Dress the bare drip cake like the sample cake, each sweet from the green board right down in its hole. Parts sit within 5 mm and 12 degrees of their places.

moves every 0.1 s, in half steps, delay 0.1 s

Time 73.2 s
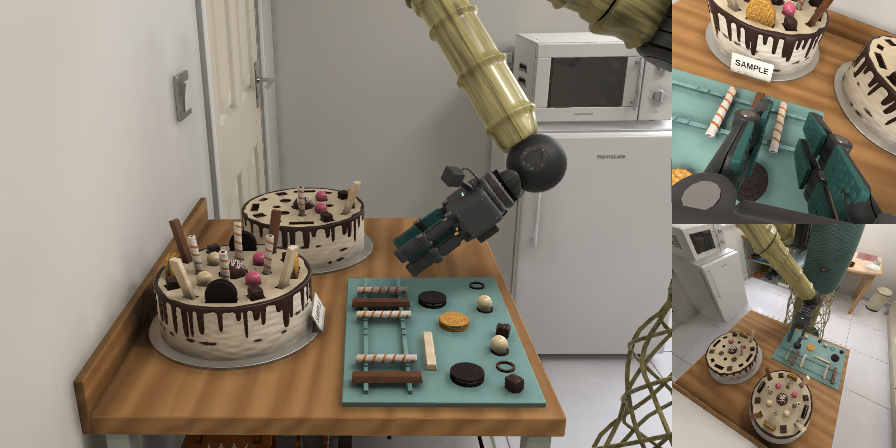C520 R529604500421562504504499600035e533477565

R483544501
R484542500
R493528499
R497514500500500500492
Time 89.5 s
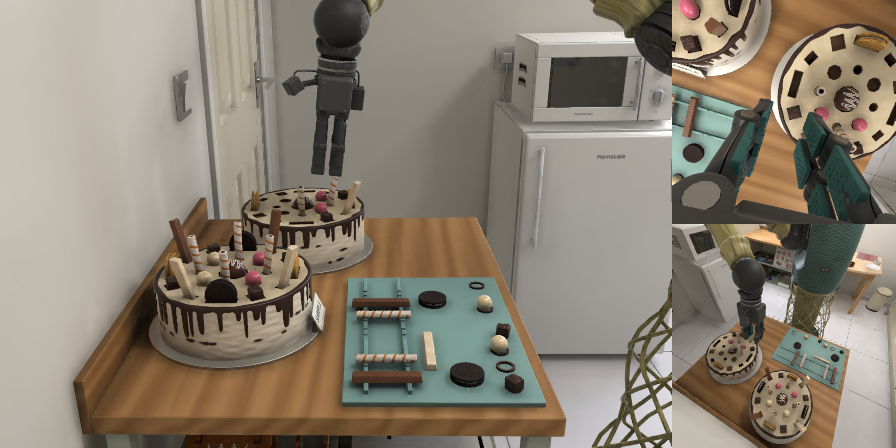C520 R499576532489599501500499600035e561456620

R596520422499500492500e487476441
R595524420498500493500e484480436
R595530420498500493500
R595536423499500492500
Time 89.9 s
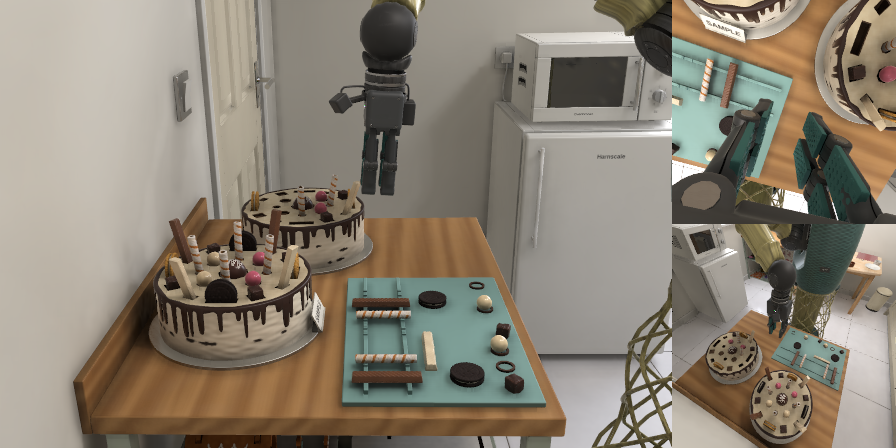C520 R520580516494600500500499600035e559450607

R591544425
R589548427500500494500
R588556428498500493500e470506400
R583566434498500493500e469512395
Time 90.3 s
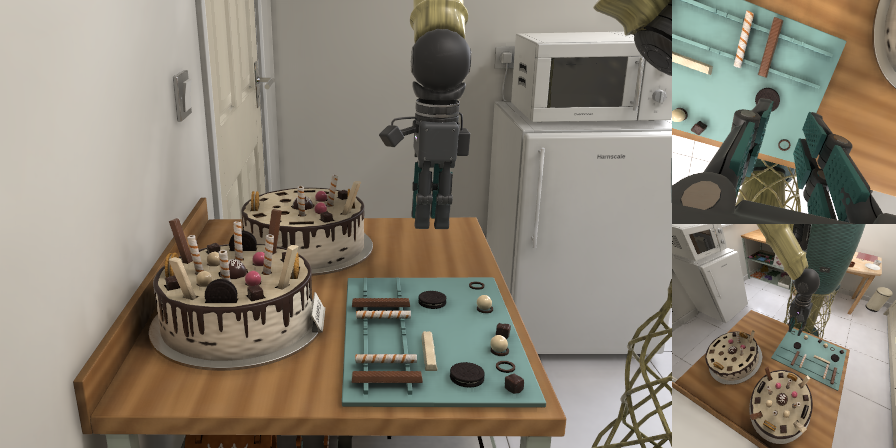C520 R539589500498600501500499600035e553449589

R568574445
R552576458
R532560475
R515540489
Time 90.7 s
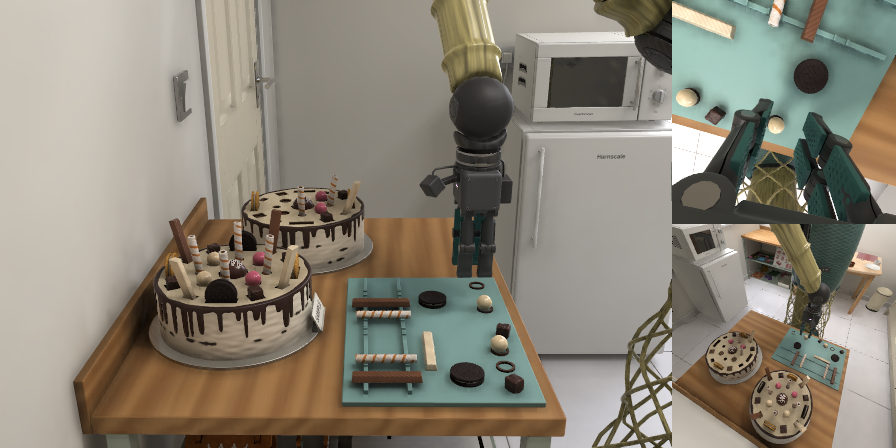C520 R552604489500600501500499600035e547452566

R504520498
hold
hold
hold
R500514500500500500495
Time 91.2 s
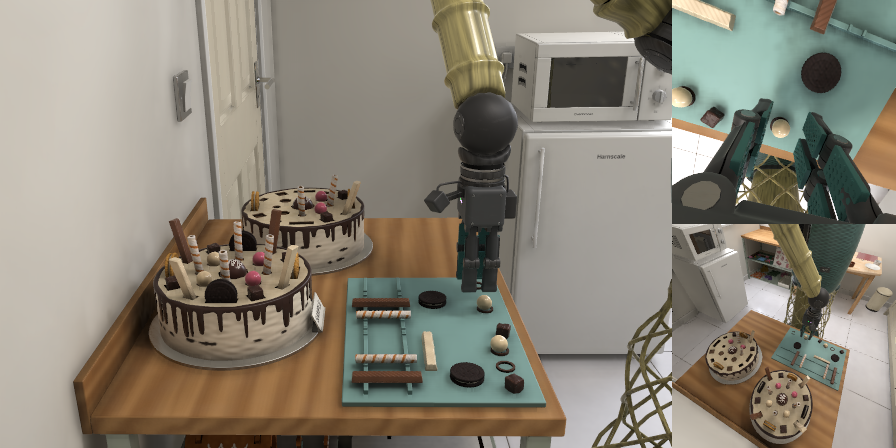C520 R553608489500600500500500600035e545455562

R500530500
R500540500
R498536499e489518472
R500524500500502500500
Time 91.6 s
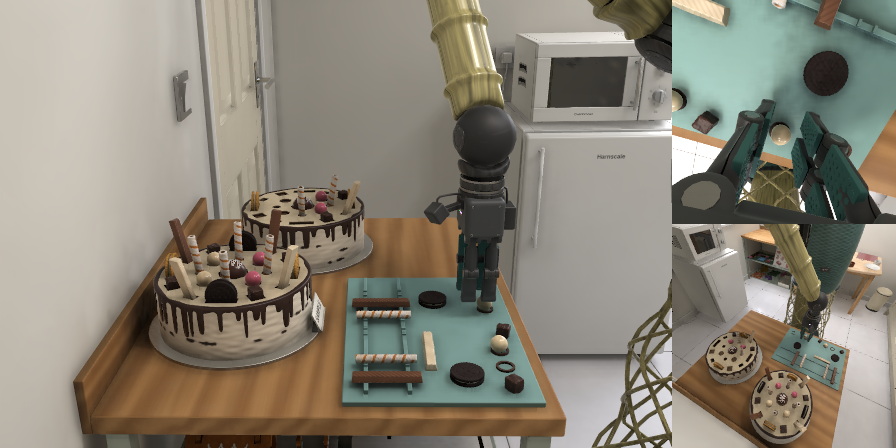C520 R553614489500600500500500600030e543458558

R501510498500500500488
R500504500500500500500
hold
hold
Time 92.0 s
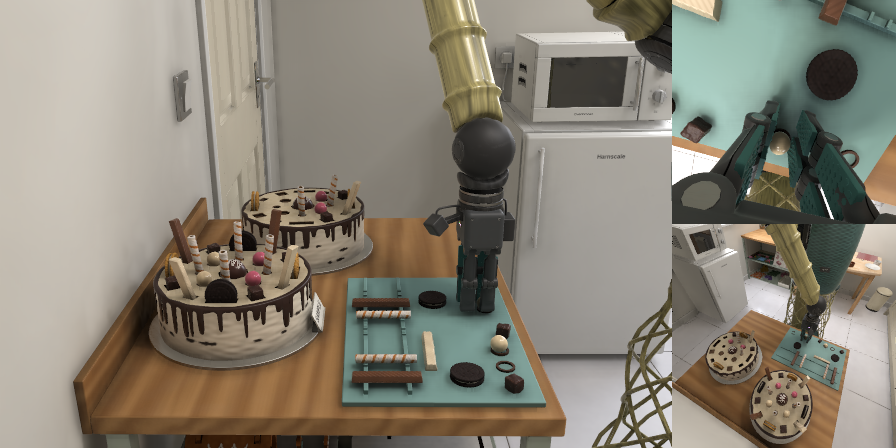C520 R553617489500600500500500600021e542460556

R500498500
R500486500500500500497
R497468503
R487438510
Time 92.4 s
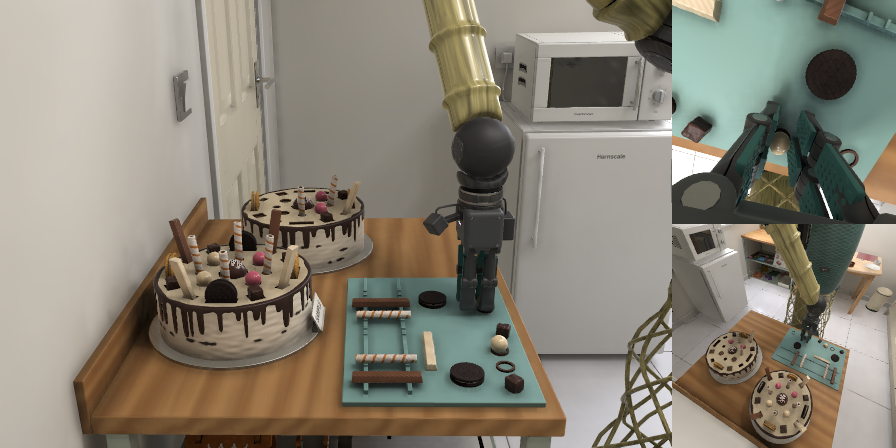C520 R553616489501600500500500600020e542459557

R475416520
R454408535
R437414549e532474610
R424424558
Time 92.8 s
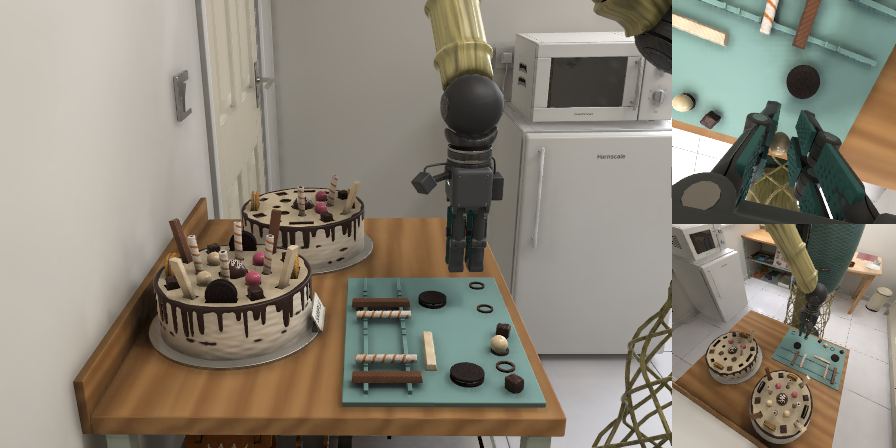C520 R547600493500600500500500600020e547452573

R415434562
R410446568
R408452571502498501500
R405460571e520514572
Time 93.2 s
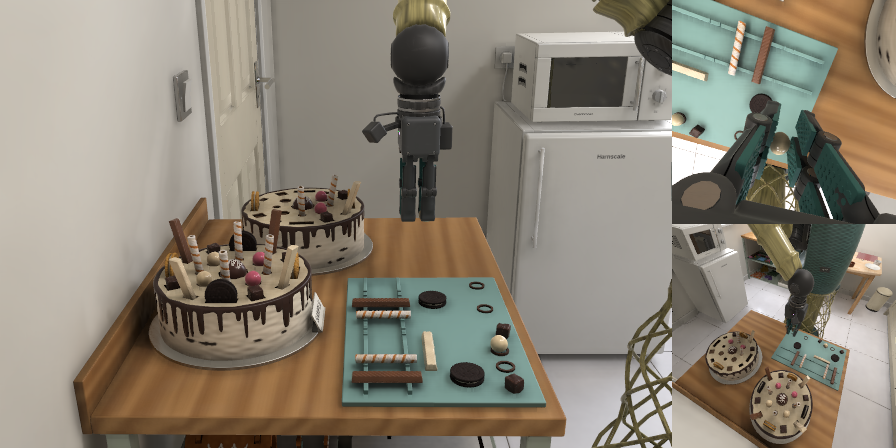C520 R529585507501600500500500600020e553452597

R405466571e516516561
R402472571e511522554
R401478573e508526546
R401484576e503528539
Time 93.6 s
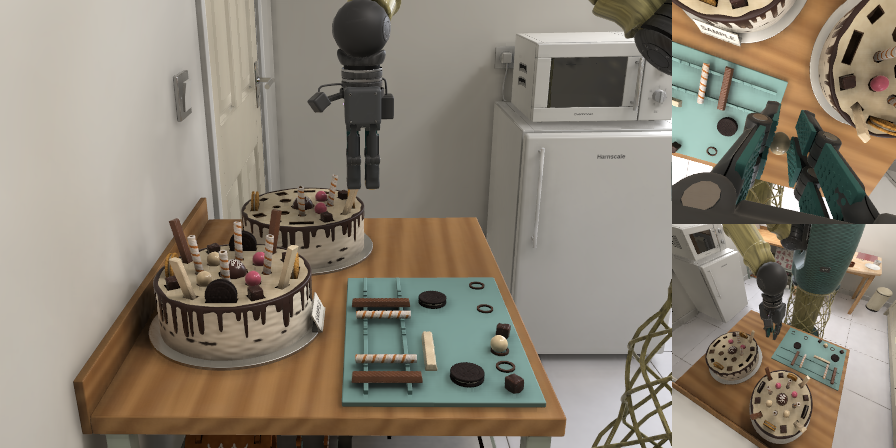C520 R508577522501600500499500600020e557456613

R401490576e497530531
R401498573e490532523
R402510571e487536515
R413530565502498501500e481538507
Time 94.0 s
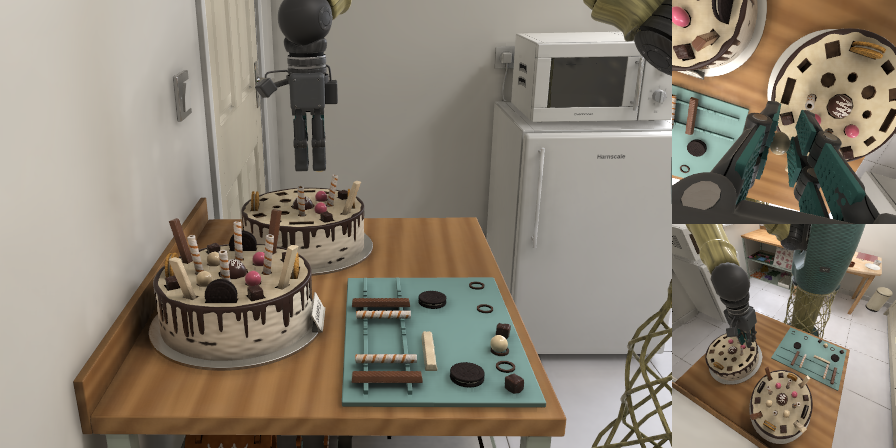C520 R487575539501600500499500600020e556463621

R430548551
R460566529
R487578510
R498566499
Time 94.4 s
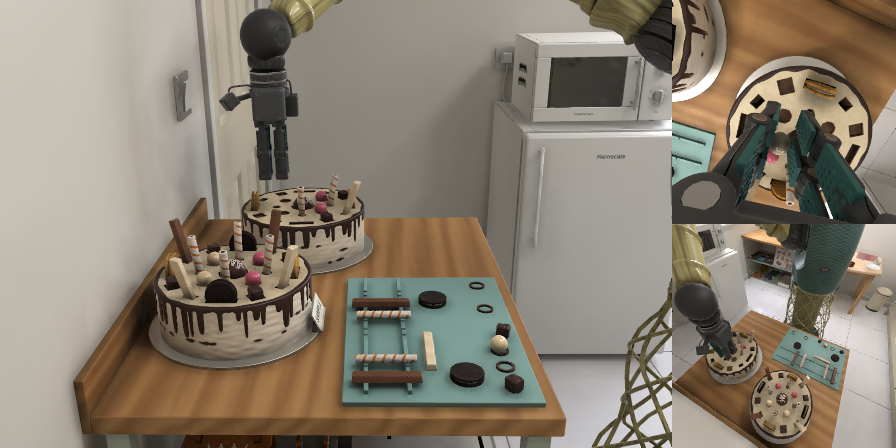C520 R472585550502600500498500600020e552472621

R501542498
R501518498
hold
hold
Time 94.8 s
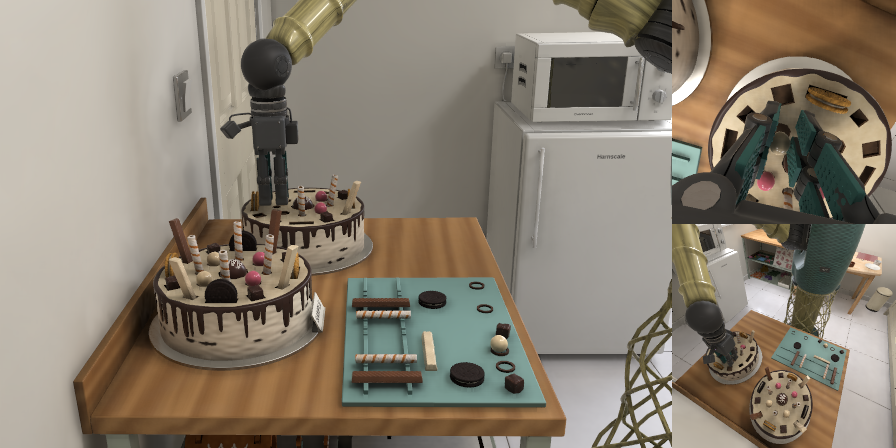C520 R472595551501600500498500600020e549477620

R501508498
R501516498
R501518498
R501514498
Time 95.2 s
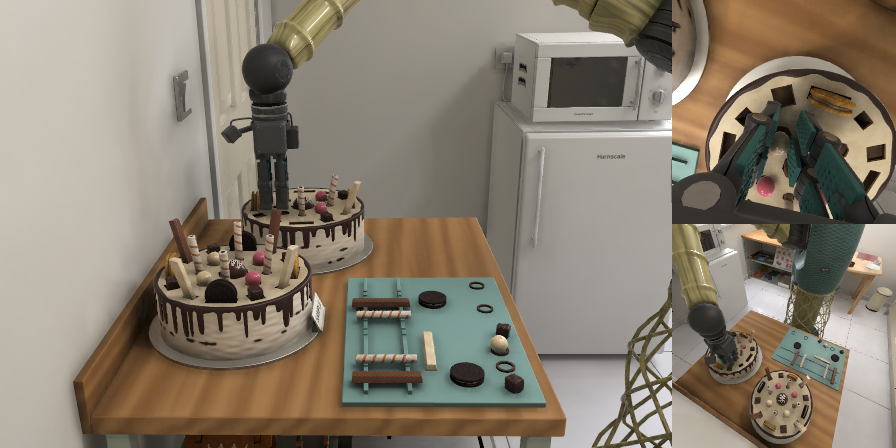C520 R472597550501600500498500600020e548477620

R501512498
R501508498
R500504500
hold
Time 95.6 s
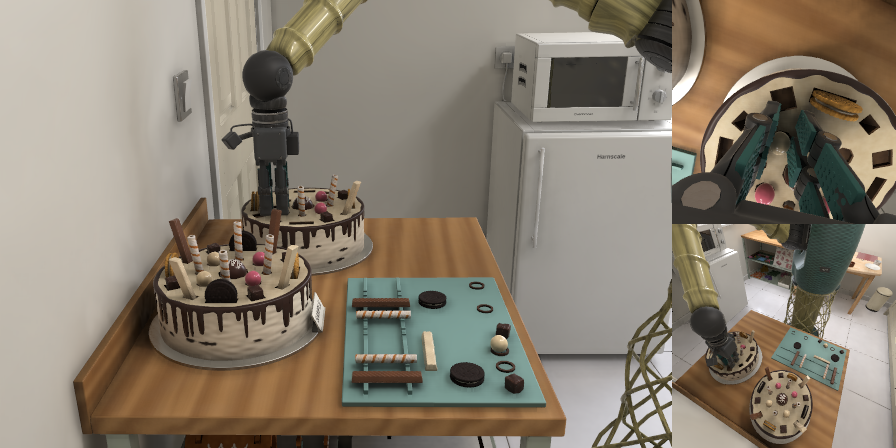C520 R472600550501600500498500600020e547479620

hold
hold
R501500498
hold
R501500498500500500509
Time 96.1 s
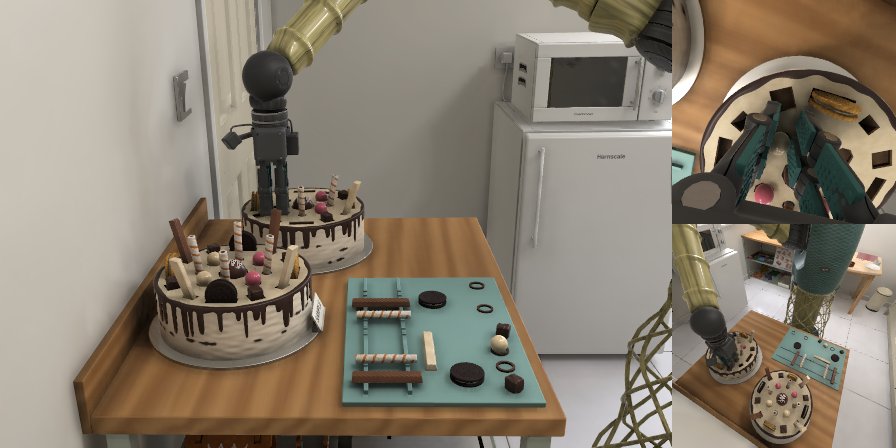C520 R472600550501600500498500600020e547479620

hold
hold
hold
R501490498
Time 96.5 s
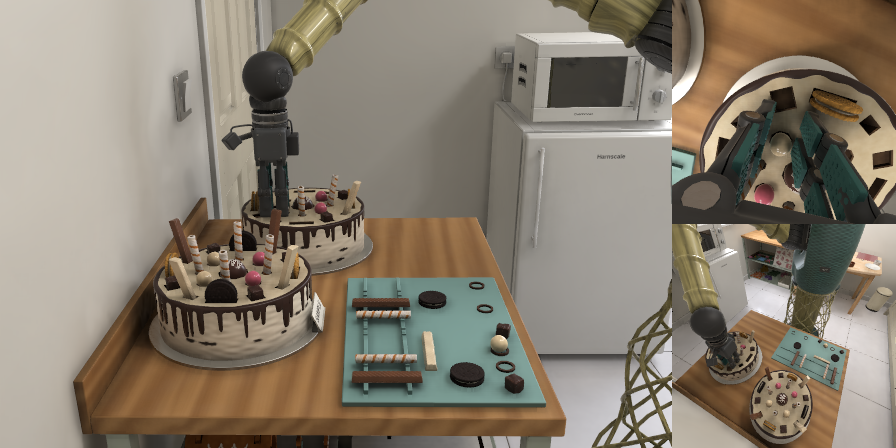C520 R472600550501600500498500600029e547479620

R501476498
R501452498e514474502
R503422497500502500500
R518406482500506500506
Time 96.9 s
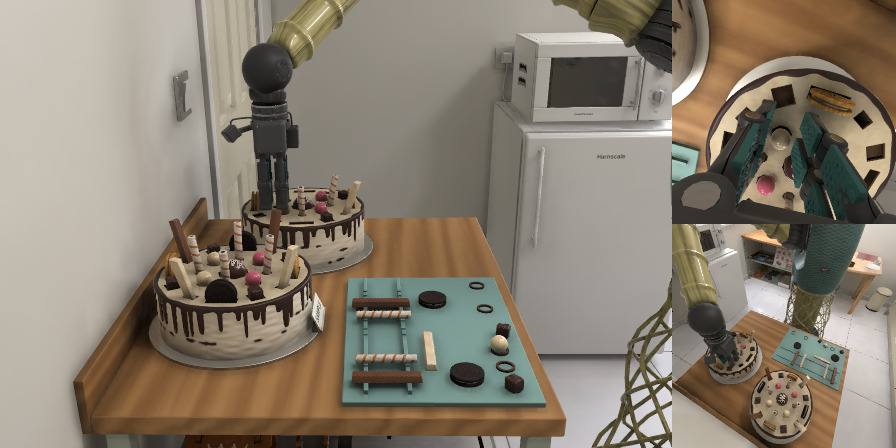C520 R472595550501600500498500600029e549476620

R545412460500510500500
R566432438500512500500
R579456423501512498500e516446472
R589476415501512498500e511448459
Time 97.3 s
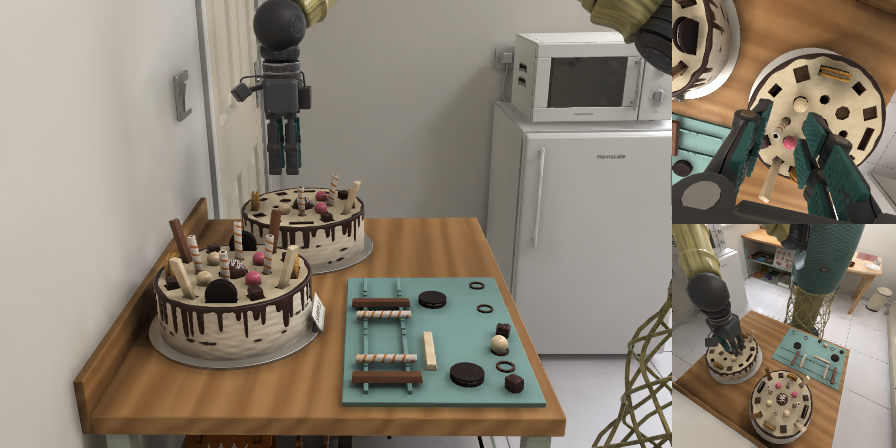C520 R480577543500600500505500600035e555466621

R593490414501512498500e507456456
R594500412500510500500e502462452
R593506414498510499500e497464445
R593514414498512499500
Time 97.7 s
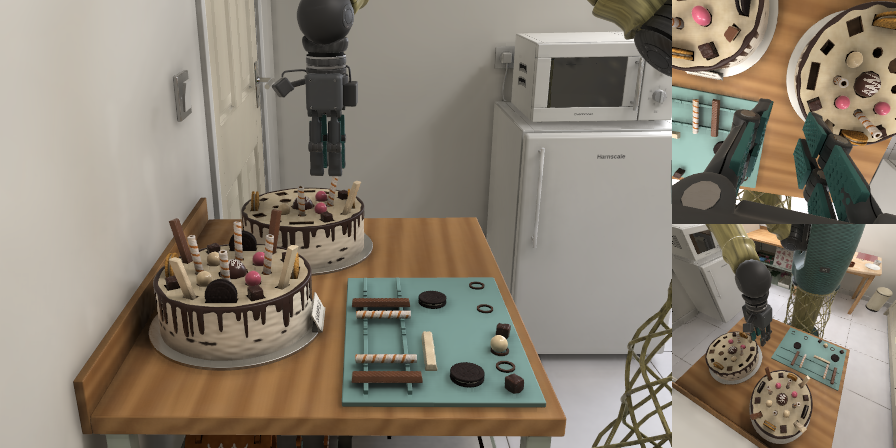C520 R500574524500600501514499599035e557455611

R593520414498512499500
R591524415500510497500e491474421
R591526415500510497500e492474411
R590530414498510499500e491476406
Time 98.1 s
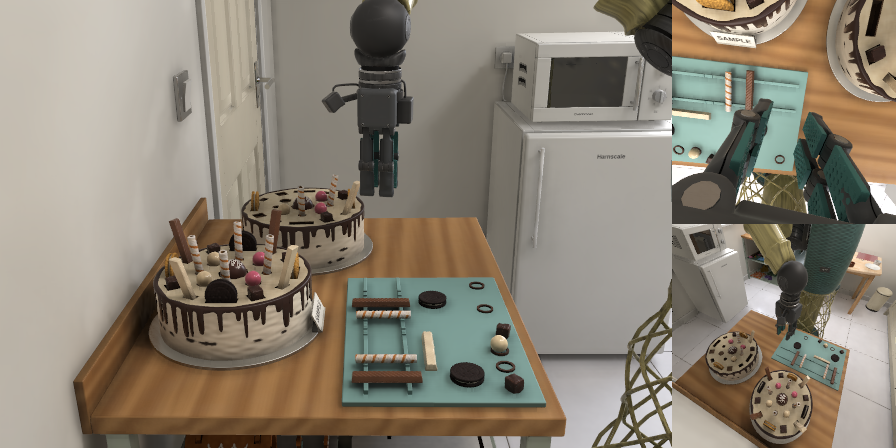C520 R519577506500600501522499598035e556448595

R589536415498510499500
R589540418498510499500
R587544420498510499500e498490382
R585550420500510500500
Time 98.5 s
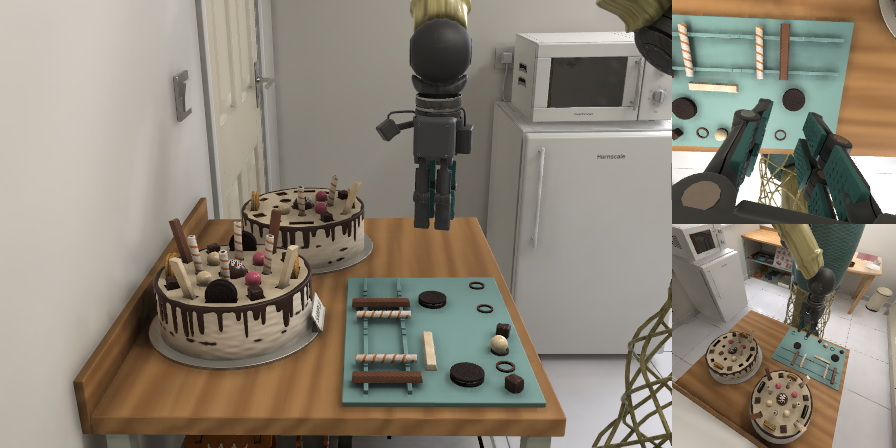C520 R539584488500600501530499596035e554443573

R583558421500510500500
R574566429498510499500
R562572443497510500500e506518376
R544566461497508500500e506520397
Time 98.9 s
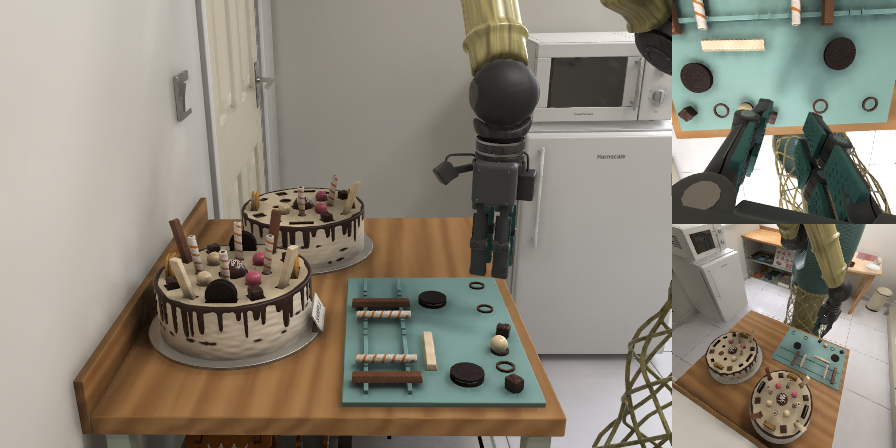C520 R556597472500600502537499593035e555444544

R524550478e501520435
R507530492e498514469
R500512500498500499500e498506490
hold
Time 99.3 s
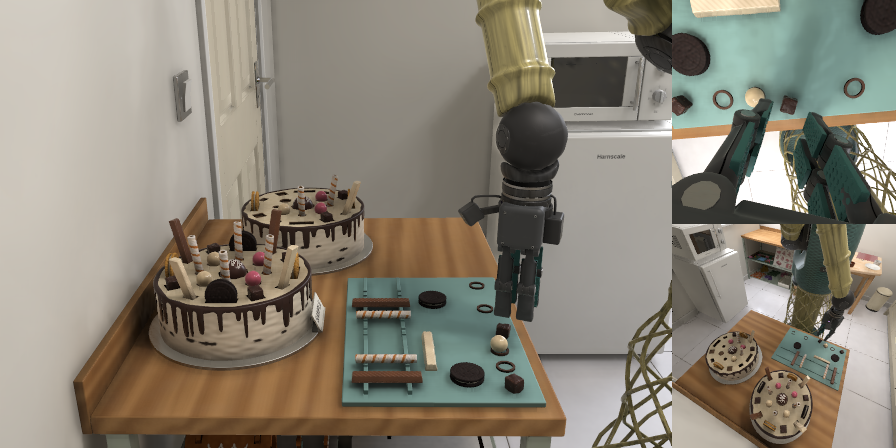C520 R562608466500600501540499592035e556447528

hold
R501500498
R500508500500500500491
R499524502
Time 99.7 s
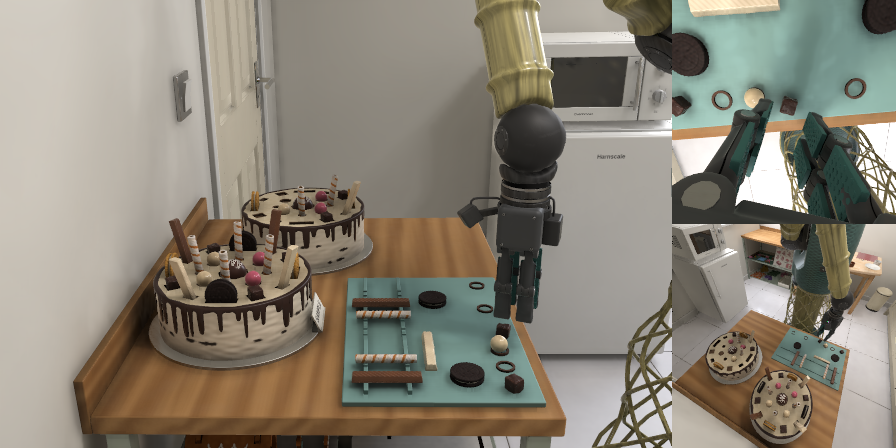C520 R563608466500600500540500591035e555447528

R500534500
R500538500500502500500
R500530500
R500518500
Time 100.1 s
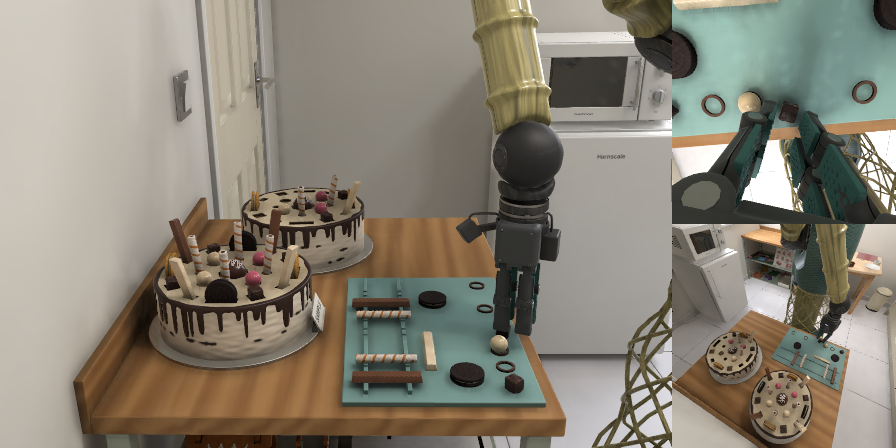C520 R562615466500600500541499591026e554451523

R500506500500500500488
hold
hold
R500500500500500500494
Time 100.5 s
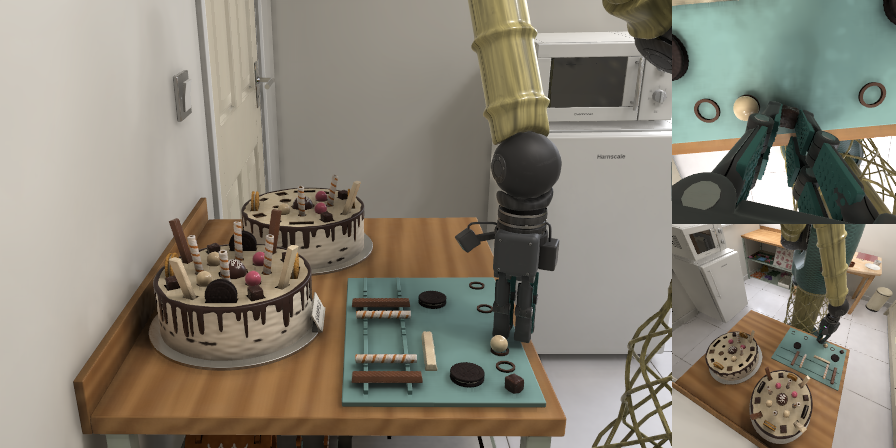C520 R562617466501600500541499591017e554453522

R500494500
R500480500e509484508
R492458509500504500507e510472535
R476436522500510500500
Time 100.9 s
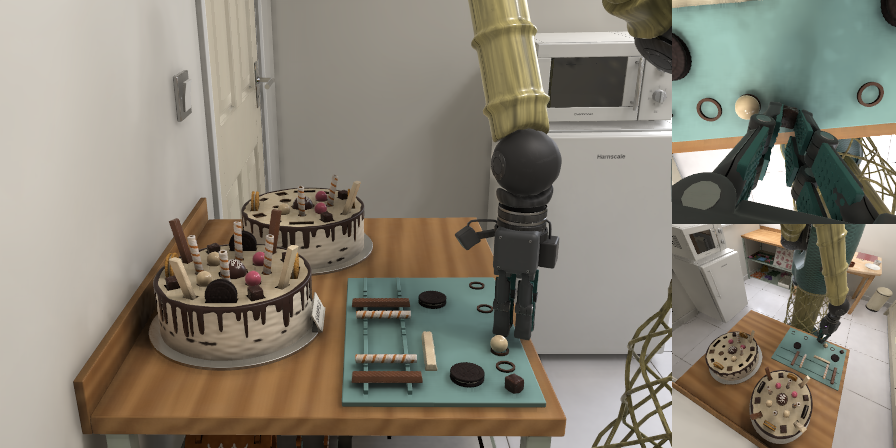C520 R562615466501600500541500591015e554451523

R455426537500514500500
R436426553500514500500
R425434560500514500500e498478619
R420442563500516500500e501484612
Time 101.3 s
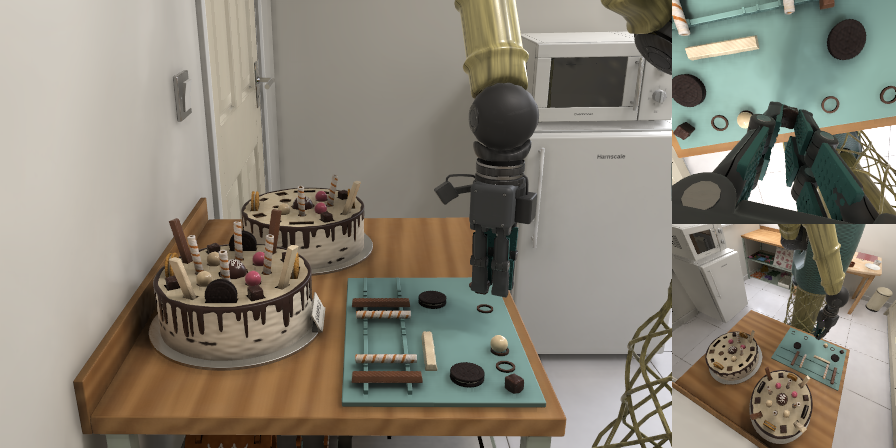C520 R553600474500600500549500587015e554444544

R417448566502516501500e502492605
R413454570502514501500e505498599
R412460572503514500500e506502592
R412464572502514501500e504506585
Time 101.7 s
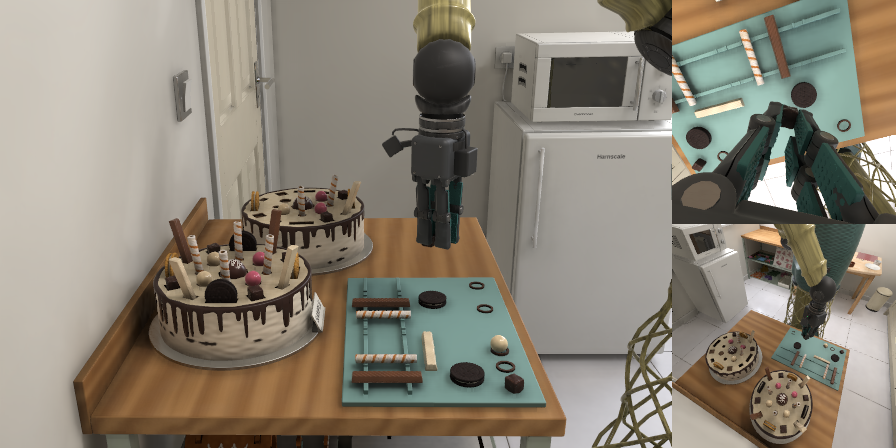C520 R535589488500600500559500581015e554442568

R412466572502514501500e505508578
R410470571502514501500e505512571
R409476572502514501500e505516562
R408480574500514500500e503518555
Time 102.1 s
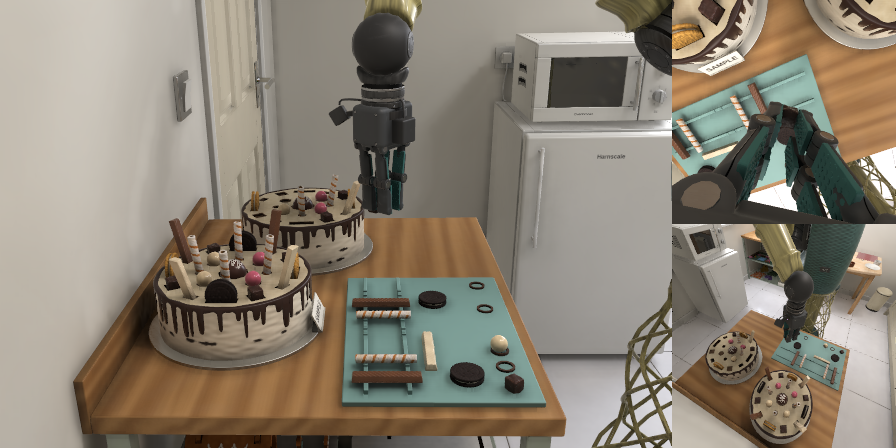C520 R516581504501600500567500574015e555445586

R408484574502514501500
R408488574502514501500
R409496575502516501500
R408504574502516501500e488530529
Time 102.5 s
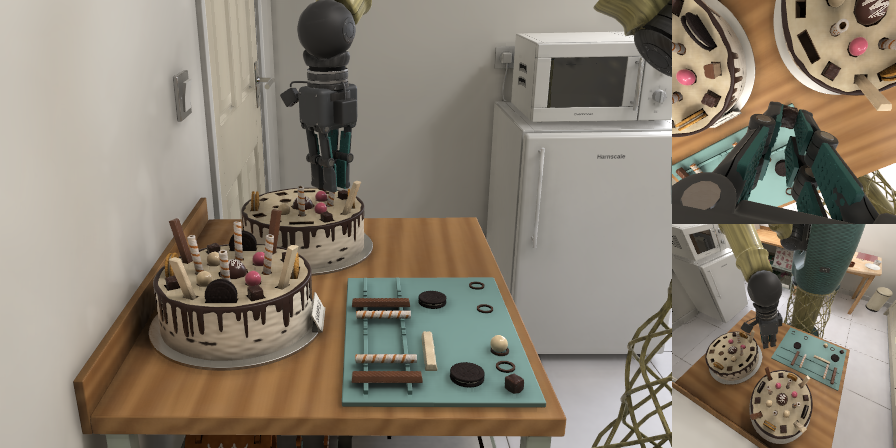C520 R495578521501600500574499567015e555450598

R408514574502516501500e483532520
R410528571502516501500e477540515
R424548561500514503500e472546508
R441564547500512503500e470546498
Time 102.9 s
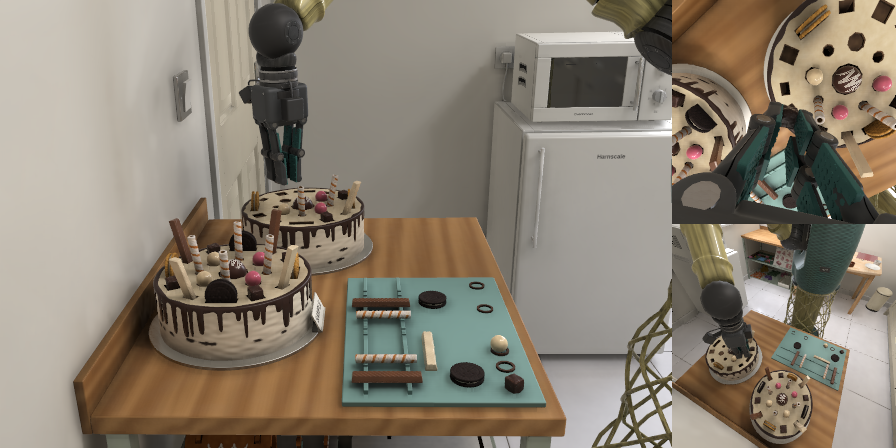C520 R476581537502600500582499557015e551458604

R462564528502510501500
R484548510
R497528500500502503500
hold
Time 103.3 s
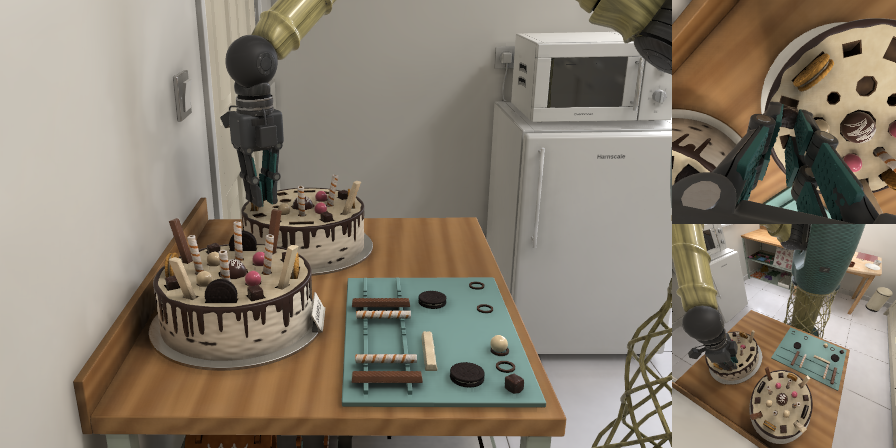C520 R466594545502600500586498551015e546467604

hold
hold
hold
R501508498
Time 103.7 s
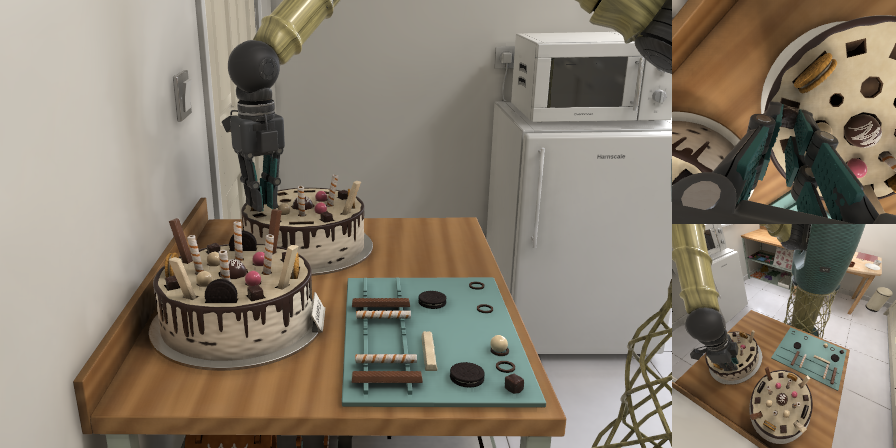C520 R467595545500600500586500551015e545468604

R501514498
R500516500
R500514500
R501512498
